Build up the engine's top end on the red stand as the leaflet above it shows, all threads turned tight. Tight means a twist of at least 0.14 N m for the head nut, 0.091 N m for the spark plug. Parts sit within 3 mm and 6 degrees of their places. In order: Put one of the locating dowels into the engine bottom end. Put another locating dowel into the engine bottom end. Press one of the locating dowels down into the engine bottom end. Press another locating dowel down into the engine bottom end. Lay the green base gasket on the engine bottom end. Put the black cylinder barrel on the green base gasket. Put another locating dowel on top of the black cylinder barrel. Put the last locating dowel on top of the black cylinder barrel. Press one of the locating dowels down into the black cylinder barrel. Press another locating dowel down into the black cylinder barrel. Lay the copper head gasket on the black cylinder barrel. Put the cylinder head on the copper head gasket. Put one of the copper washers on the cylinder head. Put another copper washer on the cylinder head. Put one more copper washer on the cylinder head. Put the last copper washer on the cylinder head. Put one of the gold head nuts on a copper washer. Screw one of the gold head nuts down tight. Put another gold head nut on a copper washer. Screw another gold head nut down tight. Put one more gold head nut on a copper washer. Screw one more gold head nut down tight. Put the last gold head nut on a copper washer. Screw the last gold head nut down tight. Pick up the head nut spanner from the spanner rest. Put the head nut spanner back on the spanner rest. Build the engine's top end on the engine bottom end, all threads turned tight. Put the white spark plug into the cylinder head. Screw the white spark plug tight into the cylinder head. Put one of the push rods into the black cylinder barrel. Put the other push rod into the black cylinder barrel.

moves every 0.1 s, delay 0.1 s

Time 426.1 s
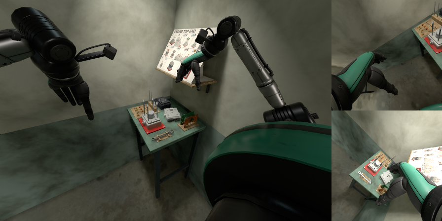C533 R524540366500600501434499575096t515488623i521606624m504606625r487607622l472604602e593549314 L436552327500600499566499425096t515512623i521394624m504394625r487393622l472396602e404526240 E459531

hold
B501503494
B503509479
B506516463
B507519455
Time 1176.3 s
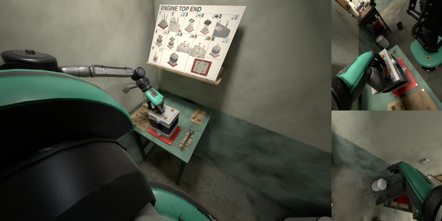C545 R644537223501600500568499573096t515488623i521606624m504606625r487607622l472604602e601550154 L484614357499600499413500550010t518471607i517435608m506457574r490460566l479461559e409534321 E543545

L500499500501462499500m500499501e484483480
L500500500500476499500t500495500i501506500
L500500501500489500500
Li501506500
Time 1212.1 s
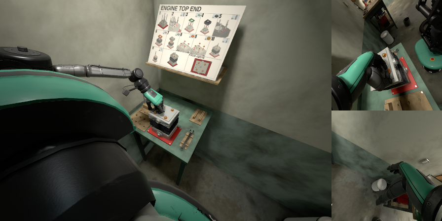C545 R644537223501600500568499573096t515488623i521606624m504606625r487607622l472604602e601550154 L484614357500600499411500546003t518467606i518442609m506456574r490460566l478461560e408533320 E543545

Lt501495498i501505497m500500497r500500497
Li501505497m500500497l501499497
Lt500495498i501507497m500500497r500500497
L499500500500505500500m500500497r500500497l501500497
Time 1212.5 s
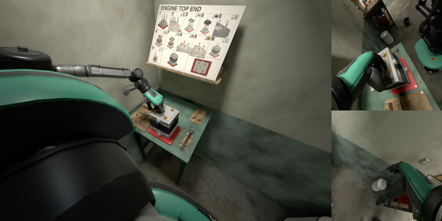C545 R644537223501600500568499573096t515488623i521606624m504606625r487607622l472604602e601550154 L484614357500600499411500546002t518466606i518442608m506456571r490460563l479461557e408533320 E543545

L499500500500514500500m500500497r500500497l500500498
L500500500500526500500m500500497r500500497l500500498
L500501500500537500500m500500497r500499497l500500498
L500501500500544500500
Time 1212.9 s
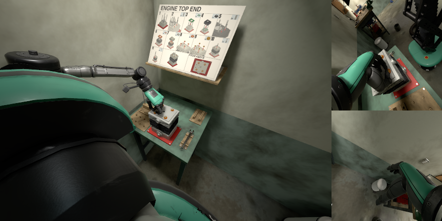C545 R644537223501600500568499573096t515488623i521606624m504606625r487607622l472604602e601550154 L484614357500600500426500567002t518466606i518442608m506456567r490460559l479460554e411536323 E543545

L500501500500547500500m500500497r500499498l500499498e529518520
L500501500500547500500
L500500500500547500500
L500500500500542500500m500499499r499499499l500499499
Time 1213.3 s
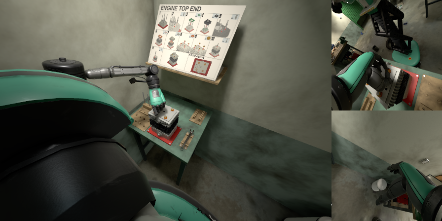C545 R644537223501600500568499573096t515488623i521606624m504606625r487607622l472604602e601550154 L484614357500600499482501598002t518466606i518442608m506456564r490459557l479459552e421543331 E543545

L500501500500534501500
L500500500500522501500
Lr500498499
hold
